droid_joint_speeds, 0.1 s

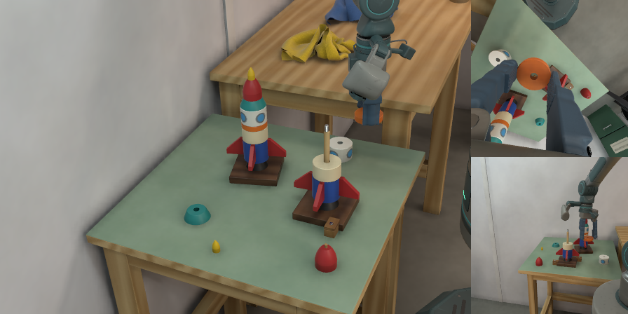R joints -29 5 125 5 49 6, 364 203 188, -2 6 -100, -34 94 6, 55. Torso joints 80. Base. Camera 151 1320 823, 36 -77 -54, -92 -38 -7

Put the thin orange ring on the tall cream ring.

[-0.25, 0.20, -0.71, -0.03, 0.49, 0.30, 0.45, 0.000, 0.000, 0.000, 0.00]
